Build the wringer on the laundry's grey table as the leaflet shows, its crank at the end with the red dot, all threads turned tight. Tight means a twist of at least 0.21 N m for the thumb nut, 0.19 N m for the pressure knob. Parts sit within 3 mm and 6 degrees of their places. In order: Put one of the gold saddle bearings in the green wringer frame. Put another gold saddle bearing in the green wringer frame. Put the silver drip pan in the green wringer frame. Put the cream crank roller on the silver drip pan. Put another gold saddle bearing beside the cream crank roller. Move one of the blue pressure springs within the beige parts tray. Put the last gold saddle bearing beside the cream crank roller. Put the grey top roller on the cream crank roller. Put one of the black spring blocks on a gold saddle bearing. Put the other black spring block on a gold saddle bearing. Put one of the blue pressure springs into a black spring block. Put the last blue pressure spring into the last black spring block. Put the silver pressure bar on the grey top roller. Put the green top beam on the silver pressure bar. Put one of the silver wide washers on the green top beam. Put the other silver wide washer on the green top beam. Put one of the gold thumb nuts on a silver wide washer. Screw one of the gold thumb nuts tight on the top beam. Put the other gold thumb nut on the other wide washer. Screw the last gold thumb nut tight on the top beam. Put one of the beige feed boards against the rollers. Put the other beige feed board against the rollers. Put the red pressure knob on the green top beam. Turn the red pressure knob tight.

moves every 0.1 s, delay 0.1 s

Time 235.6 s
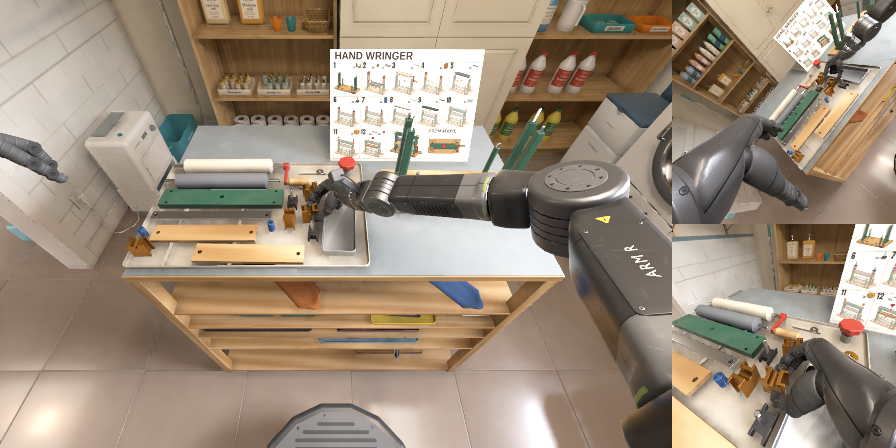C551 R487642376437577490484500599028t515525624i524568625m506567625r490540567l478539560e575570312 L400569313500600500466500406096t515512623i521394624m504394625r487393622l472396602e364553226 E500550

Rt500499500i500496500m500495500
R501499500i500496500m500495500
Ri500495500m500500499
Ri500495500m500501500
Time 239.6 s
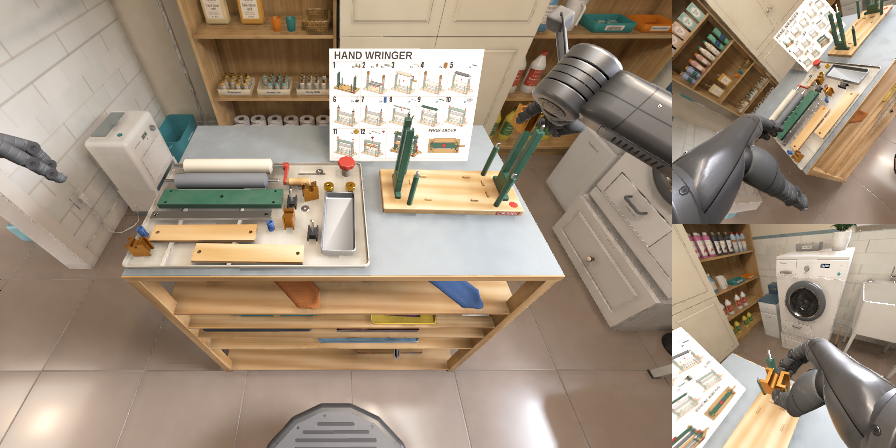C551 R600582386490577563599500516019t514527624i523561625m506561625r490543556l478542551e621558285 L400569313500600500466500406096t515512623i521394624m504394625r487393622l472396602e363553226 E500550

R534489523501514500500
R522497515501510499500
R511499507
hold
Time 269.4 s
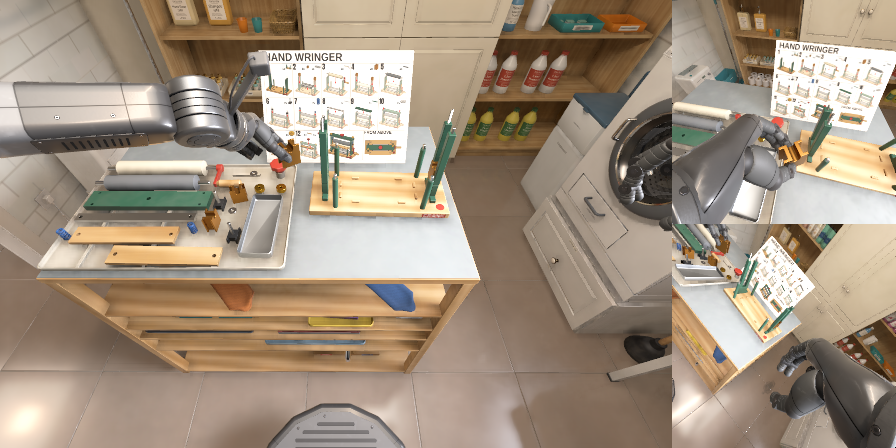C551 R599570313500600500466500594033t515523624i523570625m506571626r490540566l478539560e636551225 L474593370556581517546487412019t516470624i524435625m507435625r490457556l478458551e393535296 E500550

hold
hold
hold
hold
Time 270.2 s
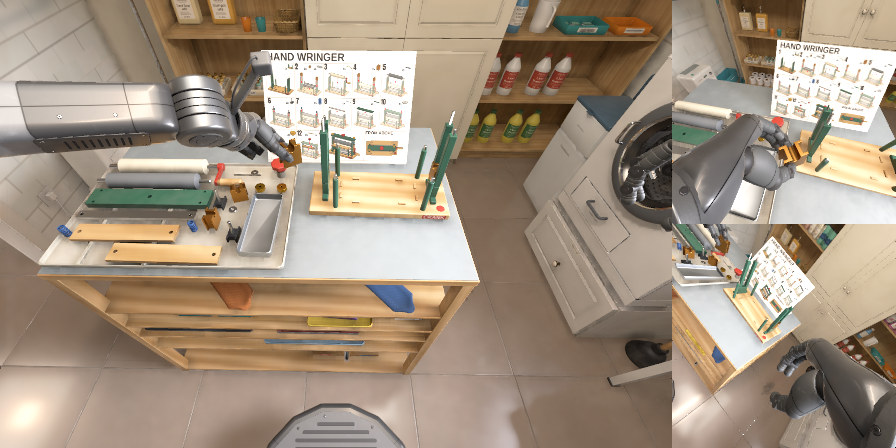C551 R599570313500600500466500594033t515523624i523570625m506571626r490540566l478539560e637551225 L475593370556581517546487412019t516470624i524435625m507435625r490457556l478458551e395535297 E500550

L500484501500497500500
L503470504500494500500
L509462510500488500500
L512467513500483500500e527480512
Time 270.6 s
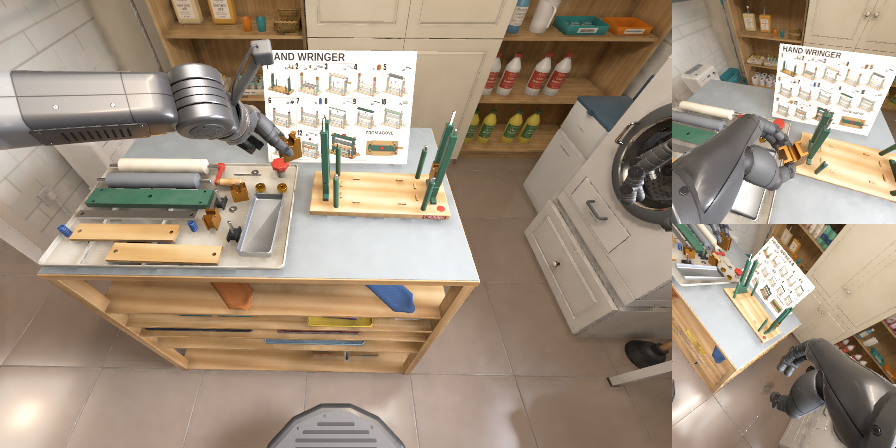C551 R600570313500600500466500594033t515523624i523570625m506571626r490540566l478539560e638551225 L476588371555581519549487414019t516470624i524435625m507435625r490457556l478458551e396533297 E500550

L514471516500480500500e533479514
L513475516500480500500
L513480516500480500500
L513483516501480500500t502474490m499513494
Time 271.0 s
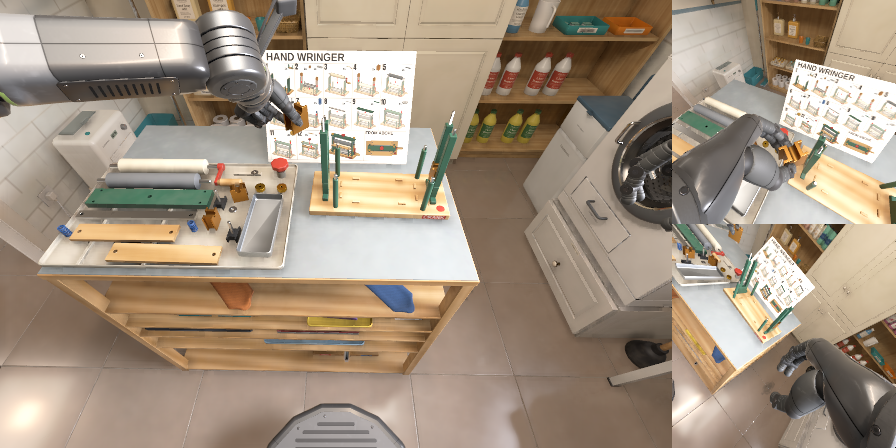C551 R599570313500600500466500594033t515523624i523570625m506571626r490540566l478539560e637551225 L481576378548581533571487431019t516470624i524435625m507435625r490457556l478458551e411525304 E500550

L513488516501480500500
L514491516500480500500
L514496516500480500500
L514500516500480500500e547502510
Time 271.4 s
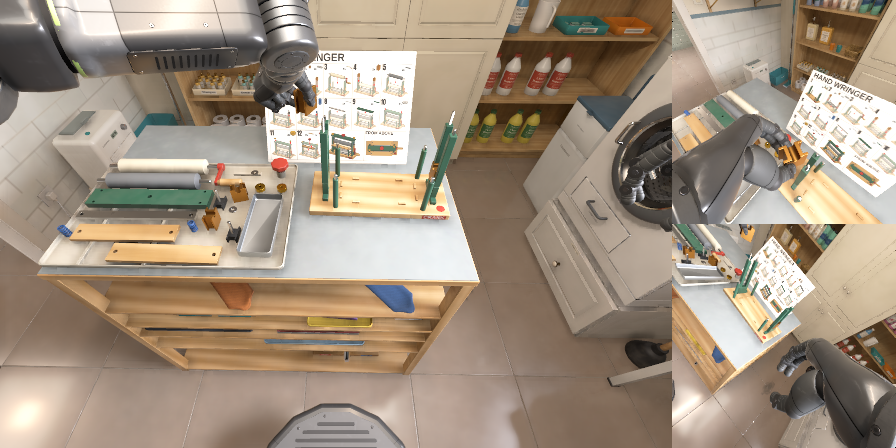C551 R599570313500600500466500594033t515523624i523570625m506571626r490540566l478539560e638551225 L485572385538581544585487449019t515470624i524435625m506435625r490457556l478458551e423523308 E500550

L514505515501480500500e549506509
L514508515501480500500e551511508
L512513513501483500500
L509516510501487500500
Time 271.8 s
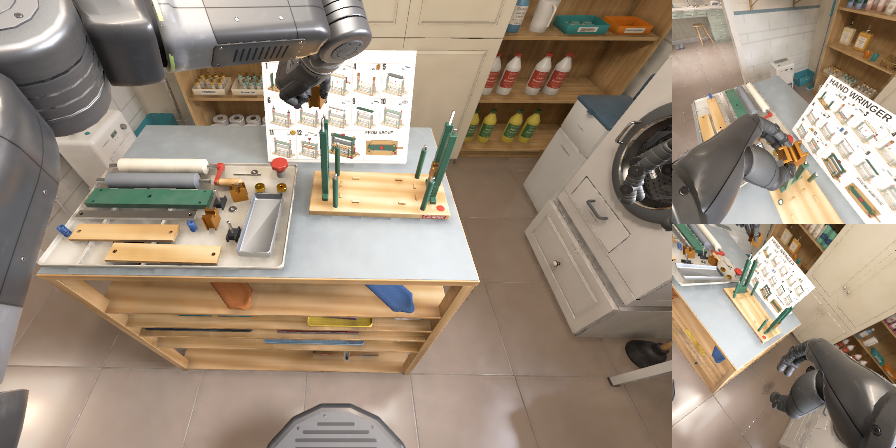C551 R599570313500600500466500594033t515523624i523570625m506571626r490540566l478539560e637551225 L491574392525581553596487474019t515470624i524435625m506435625r490457556l478458551e442526311 E500550

L504513505500492500500
hold
hold
hold
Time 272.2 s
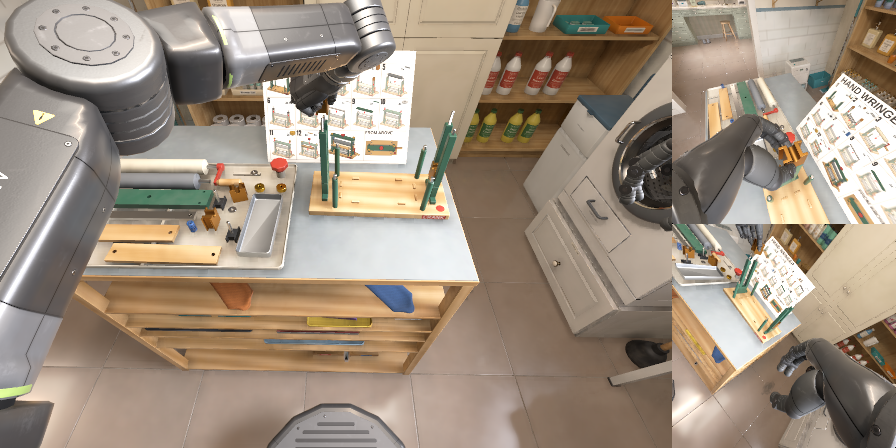C551 R599570313500600500466500594033t515523624i523570625m506571626r490540566l478539560e637551225 L493579395518581555598487487019t515470624i524435625m506435625r490457556l478458551e451531312 E500550

L499498499
hold
hold
L500500499502499501500e502506501
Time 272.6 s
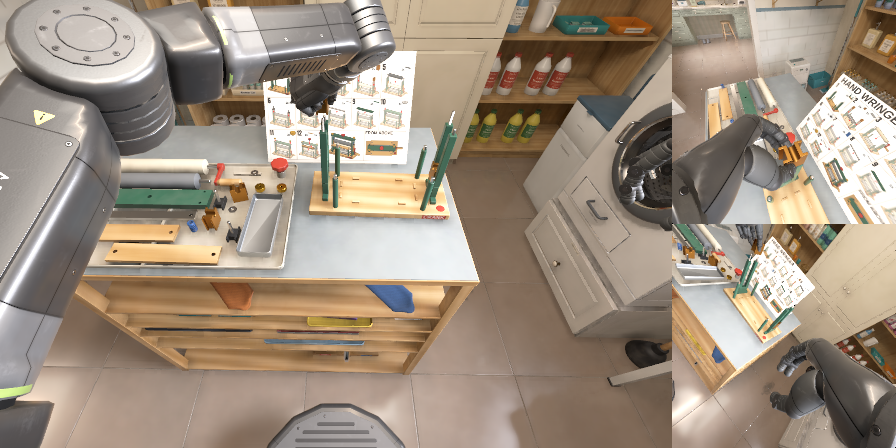C551 R599570313500600500466500594033t515523624i523570625m506571626r490540566l478539560e637551225 L493579395518581555598487487019t515470624i524435625m506435625r490457556l478458551e451531313 E500550

L500501498503498502500e504508502
hold
L500500499
L499507499e502510503
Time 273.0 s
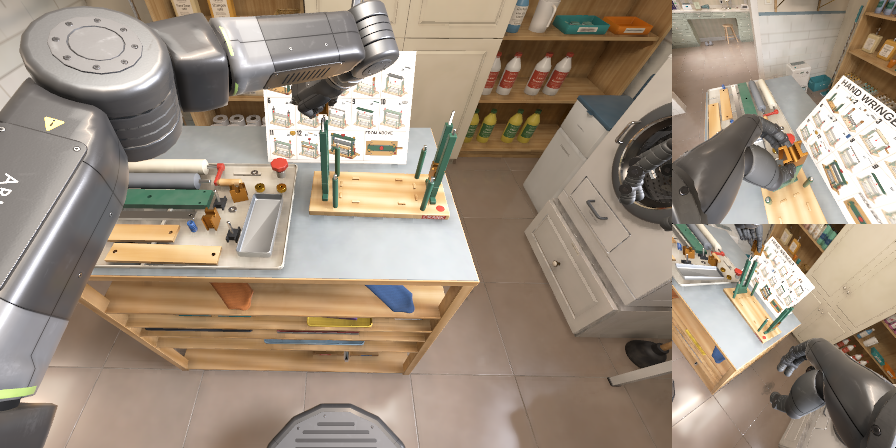C551 R599570313500600500466500594033t515523624i523570625m506571626r490540566l478539560e637551225 L493580395516580557599489488019t515470624i524435625m506435625r490457556l478458551e452533313 E500550

L499514499e499518504
L498518499e499521505
L498516499
L498512498
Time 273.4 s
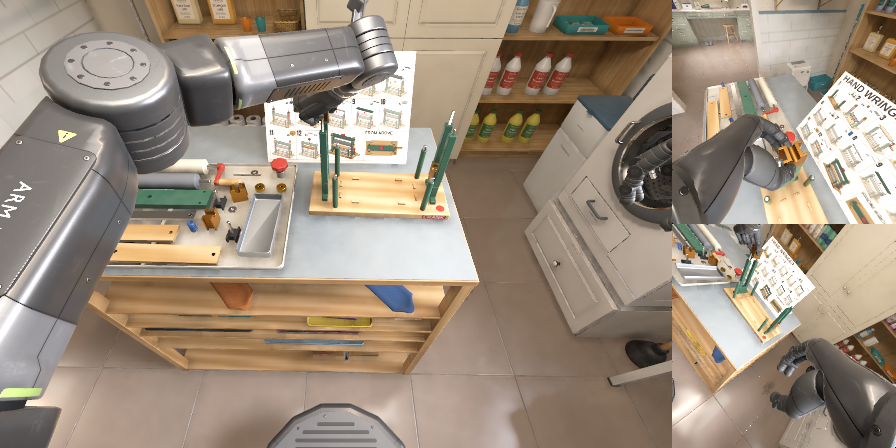C551 R599570313500600500466500594033t515523624i523570625m506571626r490540566l478539560e637551225 L494585395516580557599489488019t515470624i524435625m506435625r490457556l478458551e451538314 E500550

L499508498
L499506498
L499505499e501508501
L499502499
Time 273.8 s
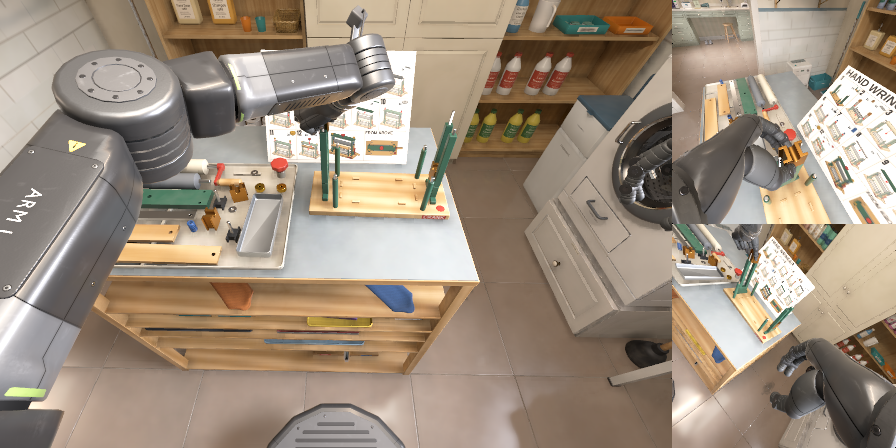C551 R599570313500600500466500594033t515523624i523570625m506571626r490540566l478539560e637551225 L493589395516580557599489488019t515470624i524435625m506435625r490457556l478458551e451541315 E500550

hold
hold
hold
hold
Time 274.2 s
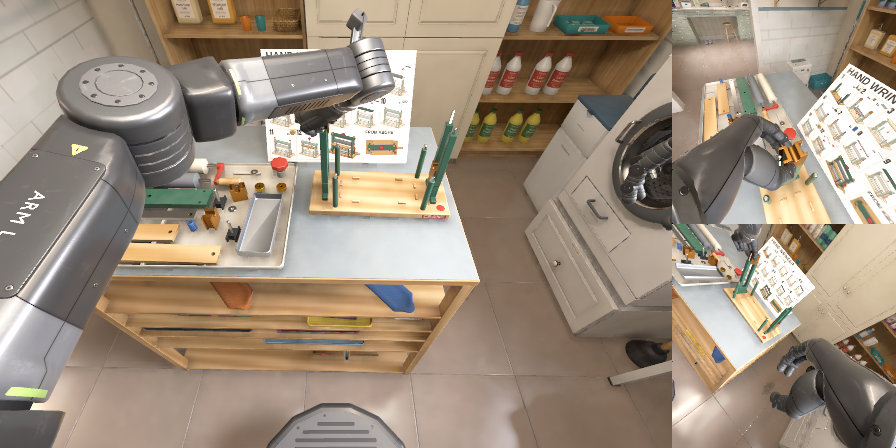C551 R599569313500600500466500594033t515523624i523570625m506571626r490540566l478539560e637551225 L493590395516580557599489488019t515470624i524435625m506435625r490457556l478458551e451543315 E500550

hold
hold
L499498498
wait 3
L499507498
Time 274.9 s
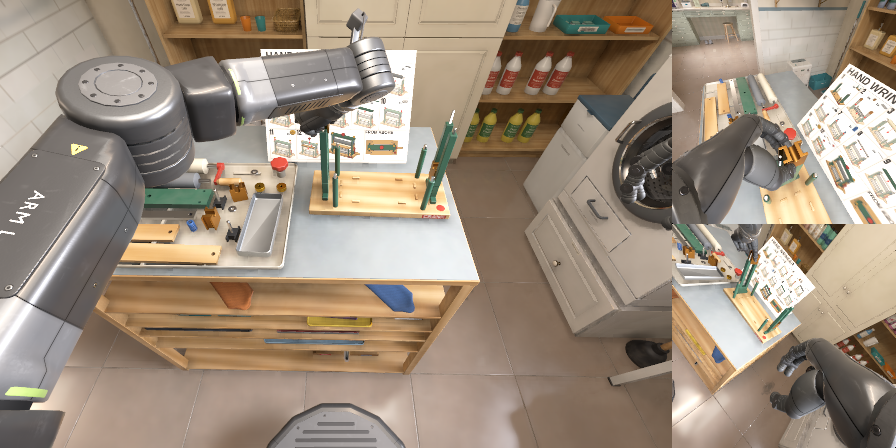C551 R599569313500600500466500594033t515523624i523570625m506571626r490540566l478539560e637551225 L494590395516580557599489488019t515470624i524435625m506435625r490457556l478458551e451542315 E500550

L498517498
L498524498
L499523499
L499523499
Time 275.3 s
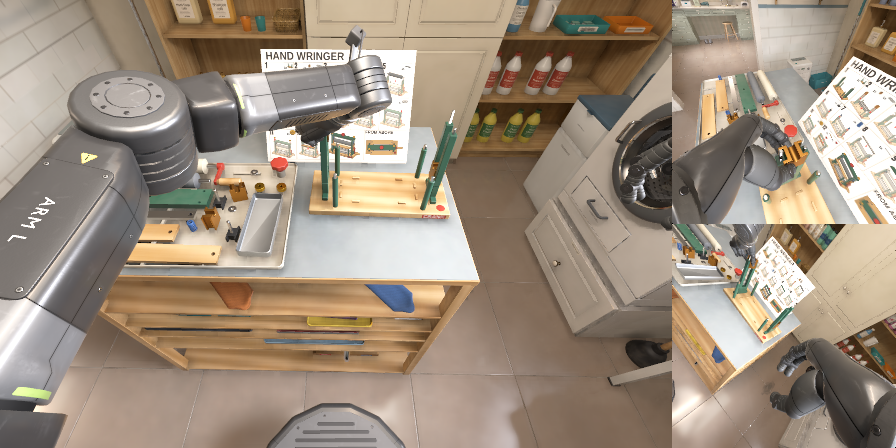C551 R599569313500600500466500594033t515523624i523570625m506571626r490540566l478539560e637551225 L493597394516580557599489488019t515470624i524435625m506435625r490457556l478458551e450546315 E500550

L499523499
L498524498e501522500
L499523499e502525499
L499523499e502526498
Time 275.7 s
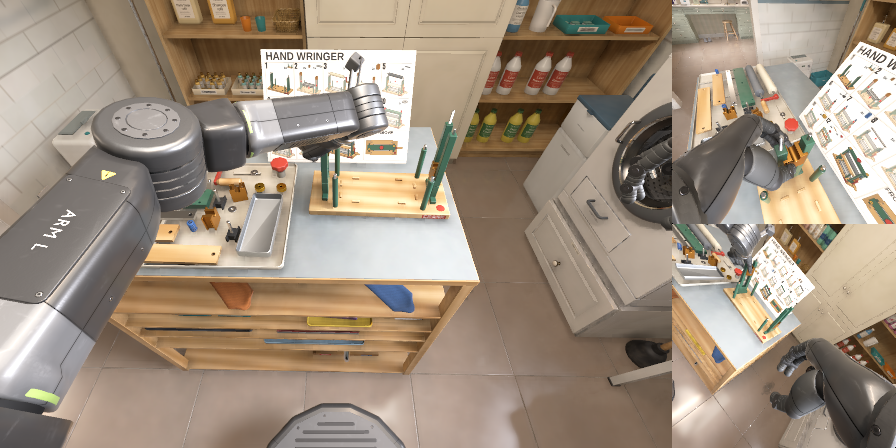C551 R599570313500600500466500594033t515523624i523570625m506571626r490540566l478539560e637551225 L493608395516580557599489488019t515470624i524435625m506435625r490457556l478458551e451556315 E500550

L499523499e503524498
L499523498e503525497
L499523498e503524496
L499521499e504524495
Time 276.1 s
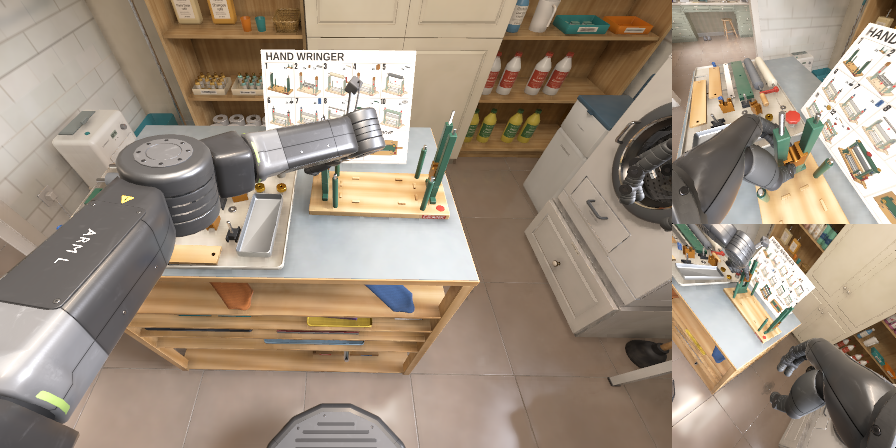C551 R599570313500600500466500594033t515523624i523570625m506571626r490540566l478539560e637551225 L493617395516580557599489488019t515470624i524435625m506435625r490457556l478458551e452563315 E500550

L498520499e503522495
L498515499e503516496
L499510499e504511497
hold
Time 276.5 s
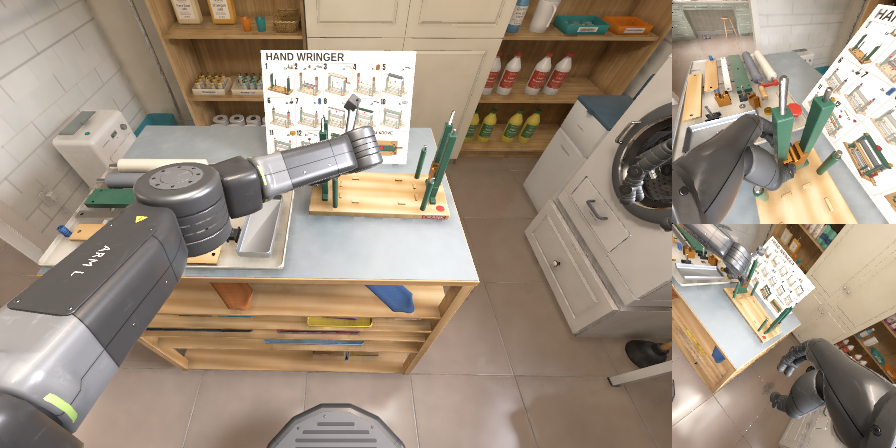C551 R599570313500600500466500594033t515523624i523570625m506571626r490540566l478539560e637551225 L493625395516580557599489488019t515470624i524435625m506435625r490457556l478458551e453571313 E500550

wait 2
L498499499t501487496i499507498m500507497
Lt501500500i500501500m500501500
Lt500501500i500499500m500499500
Lt500501500i500498500m500498500
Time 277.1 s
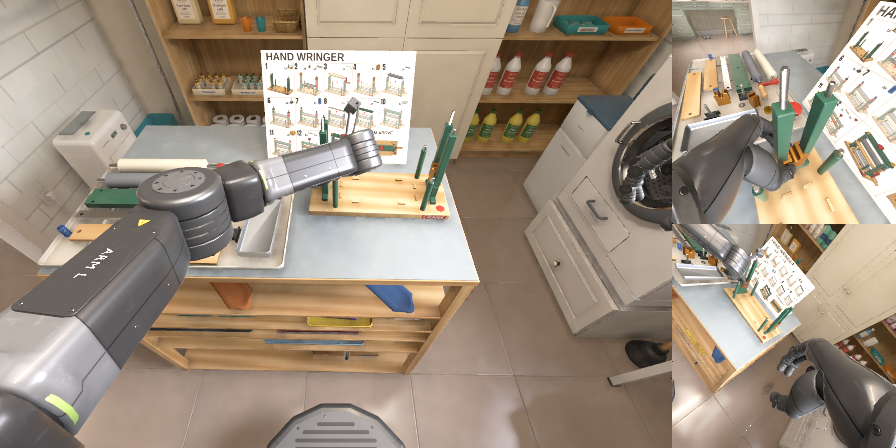C551 R599570313500600500466500594033t515523624i523570625m506571626r490540566l478539560e637551225 L493626395516580558599489488022t515472624i524435625m506435625r490457556l478458551e453573313 E500550

Lt500501500i500497500m500498500
Lt500502500i500497500m500497500
Lt500503500i500497500m500497500
Li500499500m500498500
Lt500503500i500499500m500499500r500502503l500501501
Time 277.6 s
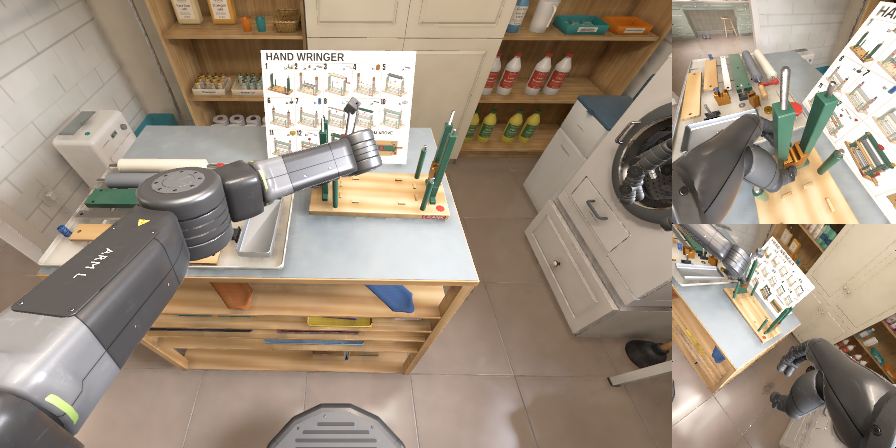C551 R599570313500600500466500594033t515523624i523570625m506571626r490540566l478539560e637551225 L493625395516580558599489488028t515474624i524431625m506431625r490457556l478458551e453573313 E500550

Lm500499500r500502506l501502505
Li500499500r500501505l500501504
Lr500500503l501502504
Lr500500502l501502503
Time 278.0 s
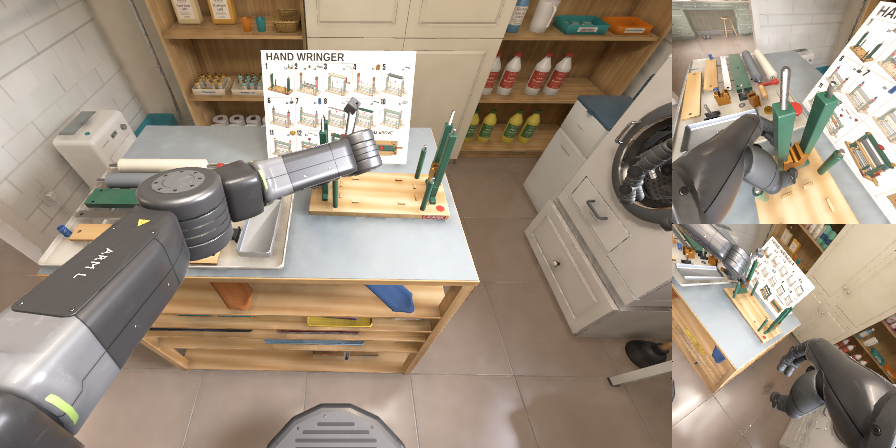C551 R599570313500600500466500594033t515523624i523570625m506571626r490540566l478539560e637551225 L493626395516580558599489488032t515477624i524430625m506430625r490459561l478460555e453573313 E500550

Lr500500502l501501503
Lr500500502
L499497497t500503500i500497500m500497500r500500502
L496488486t500508500i500491500m500491500r500500502l500500501
L492477473t500514500i500486500m500486500r500500502l500500501
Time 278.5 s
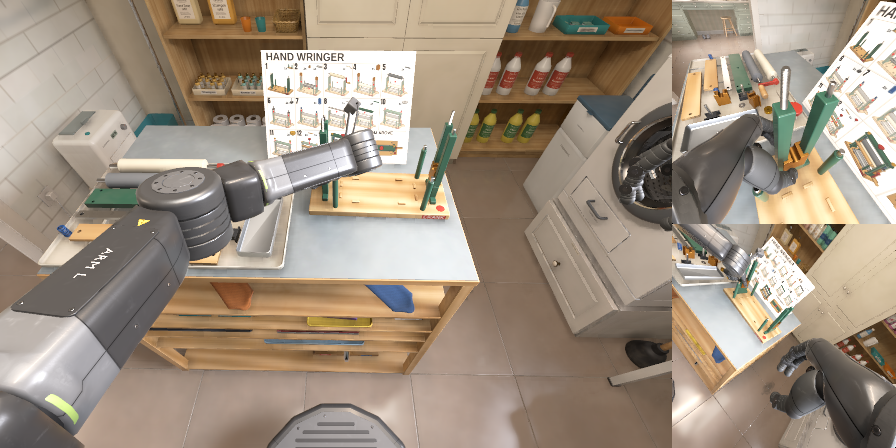C551 R599570313500600500466500594033t515523624i523570625m506571626r490540566l478539560e637551225 L493625394516580558599489488033t515477624i524429625m506429625r490459564l479461558e453573313 E500550

L487470463500502500500t500517500i500483500m500483500
L485471461499505501500t500518500i500483500m500483500
L483481468497511501500t500515500i500487500m500486500e458490499
L483493475496517502500t497511499i500492500e458492496
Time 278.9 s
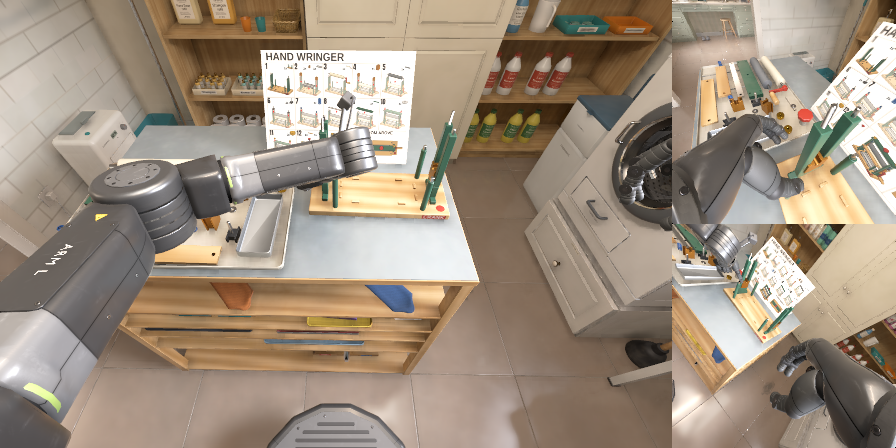C551 R599570313500600500466500594033t515523624i523570625m506571626r490540566l478539560e637551225 L489616383517580557598490485070t517496625i524410625m506410625r490459566l479461559e439570314 E500550

L482502483495520502500t499504500e458495493
L483504486495521502500e461496491
L482505488495521503500t500499500e463495490
L483505488496521503500e464494489
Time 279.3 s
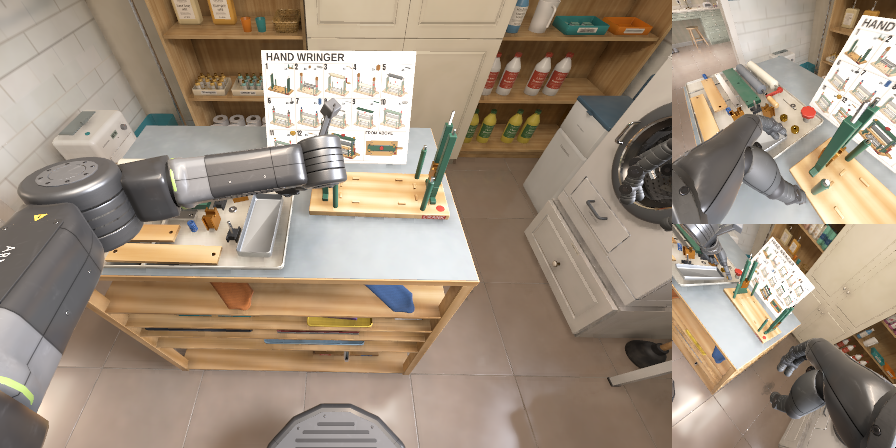C551 R599570313500600500466500594033t515523624i523570625m506571626r490540566l478539560e637551225 L483616374529584545591491459088t515505625i524402625m506402625r490459566l479461559e419567310 E500550

L483505487496521503500
L483505487496521503500
L483504487497521503500
L484505488497521504500
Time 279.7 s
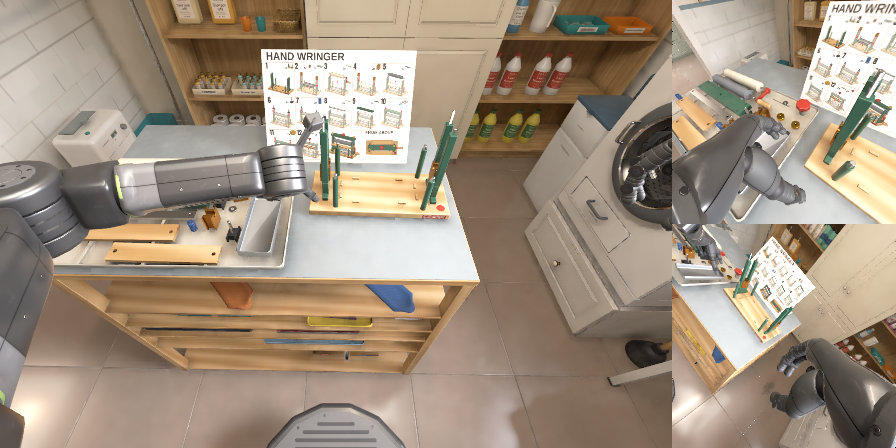C551 R599570313500600500466500594033t515523624i523570625m506571626r490540566l478539560e638551225 L478617369535587533578492438087t515504624i524402625m506402625r490459566l479461559e409566306 E500550

L484505487497521504500
L484505488497521504500e474491484
L483505487498521504500
L484504488499521504500
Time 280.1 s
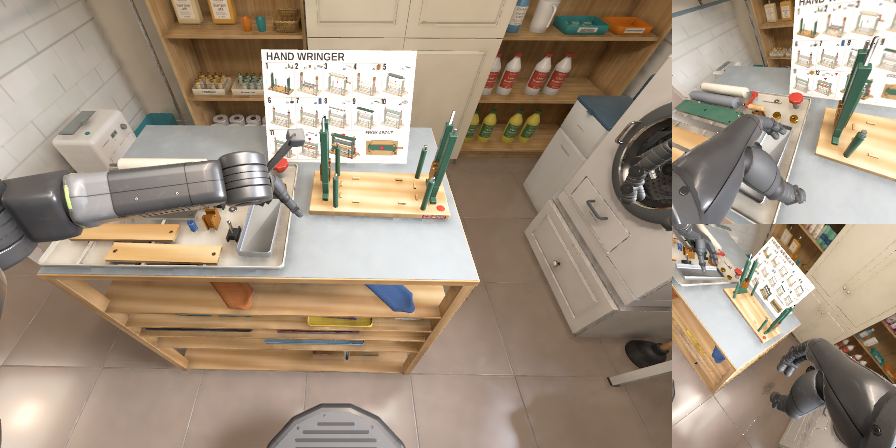C551 R599570313500600500466500594033t515523624i523570625m506571626r490540566l478539560e638551225 L472620364538591519558493419087t515504624i524402625m506402625r490459566l479461559e397564300 E500550

L484505487498521505500
L485505487499521505500
L484505487499520505500
L484506487499521504500
